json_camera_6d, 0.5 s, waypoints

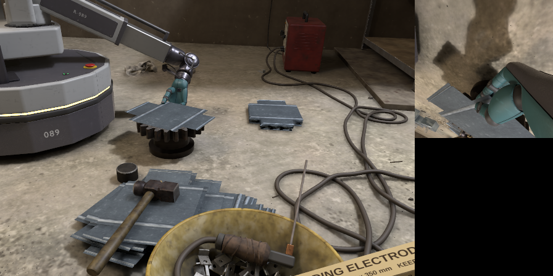R -163 -128 1271, -36 40 -84, -1 90 44, 0, tips 15 41 122, 21 52 120, 8 53 122, -12 53 119, -27 56 107. Camera 558, 2 -90 -43
{"arm": {"position": [-0.163, -0.128, 1.271], "rotation": [-0.931, -0.165, 0.325, -0.008, 0.900, 0.435], "gripper": 0.000, "thumb": [0.015, 0.041, 0.122], "index": [0.021, 0.052, 0.120], "middle": [0.008, 0.053, 0.122], "ring": [-0.012, 0.053, 0.119], "little": [-0.027, 0.056, 0.107]}}

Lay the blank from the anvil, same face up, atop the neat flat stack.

{"arm": {"position": [-0.163, -0.164, 1.254], "rotation": [-0.933, -0.095, 0.346, 0.047, 0.924, 0.380], "gripper": 0.000, "thumb": [0.022, 0.079, 0.095], "index": [0.020, 0.032, 0.111], "middle": [0.005, 0.041, 0.116], "ring": [-0.012, 0.047, 0.117], "little": [-0.027, 0.056, 0.107]}}
